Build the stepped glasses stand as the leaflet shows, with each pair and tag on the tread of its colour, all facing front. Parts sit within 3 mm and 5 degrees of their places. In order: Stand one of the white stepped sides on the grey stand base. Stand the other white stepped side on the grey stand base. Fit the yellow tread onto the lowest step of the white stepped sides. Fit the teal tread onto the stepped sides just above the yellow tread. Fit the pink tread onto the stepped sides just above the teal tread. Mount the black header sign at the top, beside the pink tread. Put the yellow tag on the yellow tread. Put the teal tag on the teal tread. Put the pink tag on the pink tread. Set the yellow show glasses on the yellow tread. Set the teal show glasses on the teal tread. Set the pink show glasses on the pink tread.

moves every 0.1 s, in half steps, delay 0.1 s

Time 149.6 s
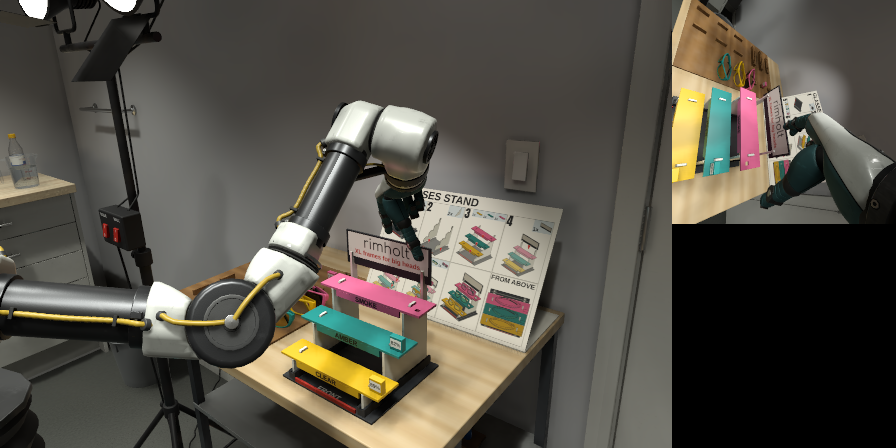C519 R525571443525596513478493597096t515488623i524606624m506606625r490540566l479539560e465569377

hold
hold
B504504500
B511511500
B519519500
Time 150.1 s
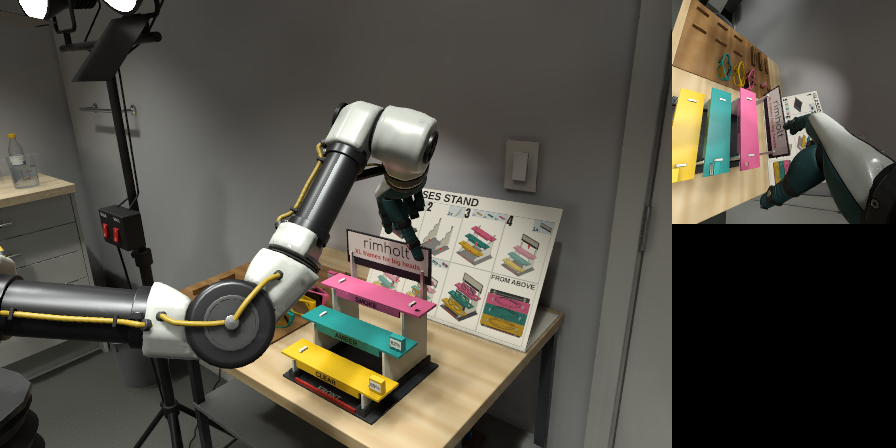C519 R524571444525596513478492597096t515488623i524606624m506607625r490540566l479539560e464569380

B527527501
B533533501
B538538500
B542542500
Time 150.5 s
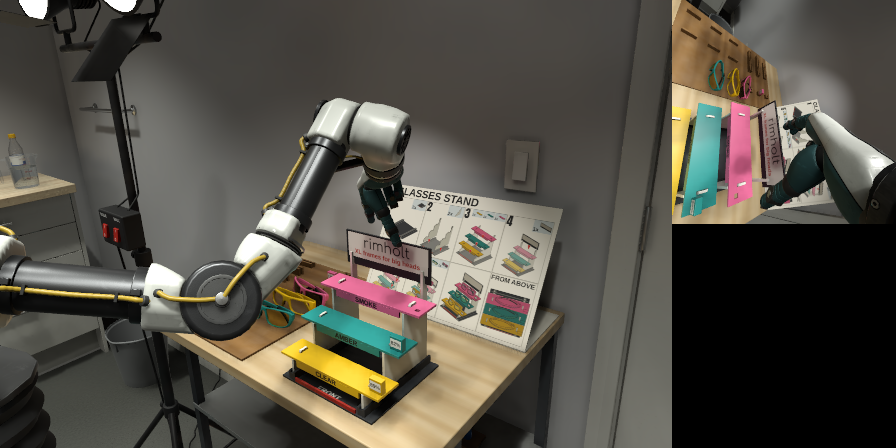C519 R516571464525596513478493597096t515488623i524606624m506607625r490540566l479539560e457569398

B545546501
B546546501
B546546501
B545545501
